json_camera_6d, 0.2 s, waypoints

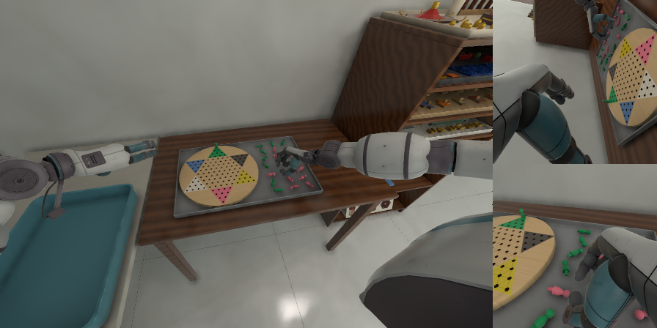R 154 26 858, -53 67 53, -23 -71 67, 9, tips 24 37 133, 26 79 135, 9 54 93. L -372 -18 593, -10 -9 99, -92 38 -6, 119, tips 21 14 152, 30 -130 154, 6 -130 154. Base. Camera 683, 0 -69 -72
{"right": {"position": [0.154, 0.026, 0.858], "rotation": [-0.817, -0.229, -0.529, -0.233, -0.708, 0.666], "gripper": 0.009, "thumb": [0.024, 0.037, 0.133], "index": [0.026, 0.079, 0.135], "middle": [0.009, 0.054, 0.093]}, "left": {"position": [-0.372, -0.018, 0.593], "rotation": [0.371, 0.920, 0.122, -0.923, 0.381, -0.064], "gripper": 0.119, "thumb": [0.021, 0.014, 0.152], "index": [0.030, -0.130, 0.154], "middle": [0.006, -0.130, 0.154]}, "base": [0.000, 0.000, 0.000]}

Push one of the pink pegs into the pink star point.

{"right": {"position": [0.134, 0.040, 0.872], "rotation": [-0.821, -0.213, -0.530, -0.242, -0.710, 0.662], "gripper": 0.009, "thumb": [0.024, 0.037, 0.133], "index": [0.026, 0.079, 0.135], "middle": [0.009, 0.055, 0.093]}, "left": {"position": [-0.373, -0.019, 0.593], "rotation": [0.377, 0.918, 0.122, -0.920, 0.387, -0.068], "gripper": 0.119, "thumb": [0.021, 0.013, 0.152], "index": [0.030, -0.130, 0.154], "middle": [0.006, -0.130, 0.154]}, "base": [0.000, 0.000, 0.000]}
